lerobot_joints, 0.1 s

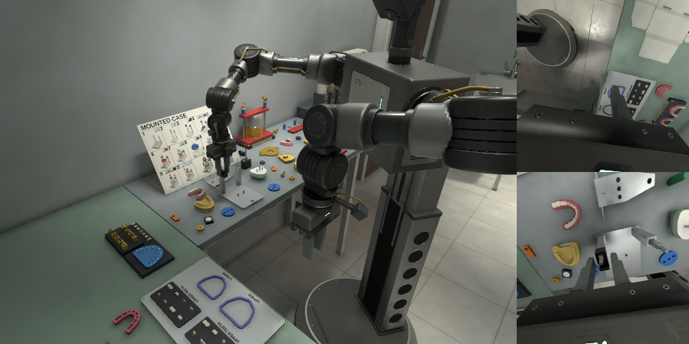R joints 97 28 -117 92 -66 6 30, 554 -245 122, 0 0 -100, -84 -54 0, 28. L joints 122 54 -122 124 -76 12 99, 431 369 251, 0 0 -100, 84 54 0, 28. Torso joints 835. Base. Camera 669 870 755, -19 -85 -50, -97 22 0
{"right_j1.pos": 96.9, "right_j2.pos": 28.2, "right_j3.pos": -116.7, "right_j4.pos": 91.7, "right_j5.pos": -66.3, "right_j6.pos": 5.6, "right_j7.pos": 30.4, "right_grip.pos": 26, "left_j1.pos": 122.0, "left_j2.pos": 53.9, "left_j3.pos": -122.0, "left_j4.pos": 123.7, "left_j5.pos": -75.7, "left_j6.pos": 12.3, "left_j7.pos": 99.0, "left_grip.pos": 26, "t1.pos": 834.9, "forward.pos": 0.0, "left.pos": 0.0, "turn_left.pos": 0.0}

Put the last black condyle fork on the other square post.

{"right_j1.pos": 101.9, "right_j2.pos": 30.0, "right_j3.pos": -116.5, "right_j4.pos": 95.3, "right_j5.pos": -68.5, "right_j6.pos": 8.6, "right_j7.pos": 32.7, "right_grip.pos": 26, "left_j1.pos": 122.2, "left_j2.pos": 53.9, "left_j3.pos": -121.9, "left_j4.pos": 123.8, "left_j5.pos": -75.7, "left_j6.pos": 12.4, "left_j7.pos": 99.0, "left_grip.pos": 26, "t1.pos": 834.4, "forward.pos": 0.0, "left.pos": 0.0, "turn_left.pos": 0.0}
